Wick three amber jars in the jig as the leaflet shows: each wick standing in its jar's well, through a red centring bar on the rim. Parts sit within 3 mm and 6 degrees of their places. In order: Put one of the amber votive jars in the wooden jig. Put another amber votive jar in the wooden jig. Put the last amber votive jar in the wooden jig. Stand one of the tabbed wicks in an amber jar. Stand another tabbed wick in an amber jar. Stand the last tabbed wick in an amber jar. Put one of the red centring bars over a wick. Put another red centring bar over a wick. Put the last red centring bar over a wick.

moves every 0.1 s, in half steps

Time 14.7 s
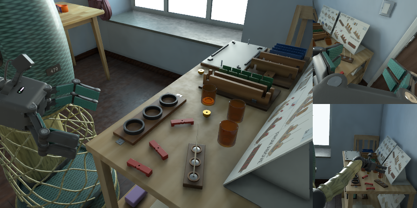C536 R470566337594534494492505400112e304556298

hold
R510504511
R525510527499500502497
R548518545499498506500
R564526563499498508497
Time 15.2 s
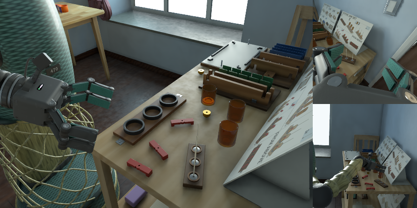C536 R477569344593537495493505400107e312551296

R574532574500498511500
R577532578500498511497
R577532578499498513500
R577532578498498514497
R578532576498498514500e641458512
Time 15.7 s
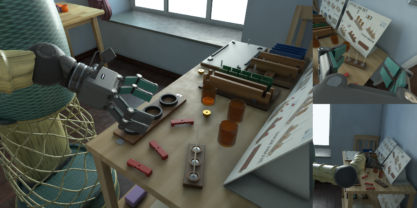C536 R498578364588547496494503400101e348536294

R577532578498498514497
R576532575500498515500
R576530575500498515497
R575532577498496514500
R575532577498496514497
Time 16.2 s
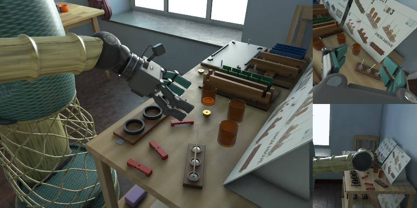C536 R519587384581559498496501400093e385526303

R576532575500498515500e621482554
R578532576500498515497
R577534573498496514500
R577536573499496513497
R575536573499498513500
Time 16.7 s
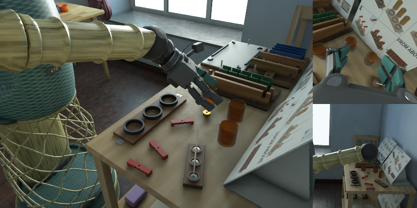C536 R540596404572570499498501400086e416522320

R575536573500498511500
R571536567499498508500
R564536557499498506500
R547528538500498504500
R527518518
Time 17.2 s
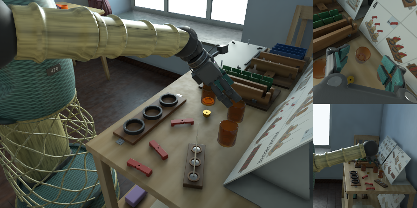C536 R556605419566575500500500400086e438525337

R511510505500500500500
R504506500
hold
hold
hold
hold
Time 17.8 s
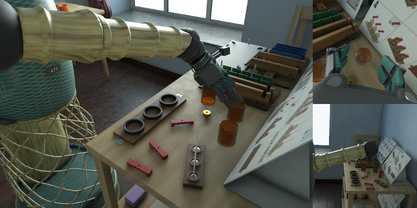C536 R557606420566575500500500400087e440526338

R502502501500500500495
R508518501
R519538502500500500489e518534504
R525554502e525542509
R528558501
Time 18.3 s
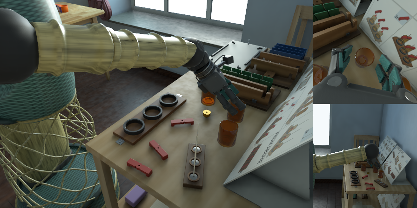C536 R562615420566575500500500400075e443532339

R522542501
R513526501
R504510500
hold
hold
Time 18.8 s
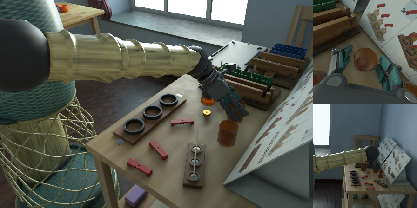C536 R564620420566575500500500400075e446536341

R500500500500500500468
hold
hold
hold
hold
hold
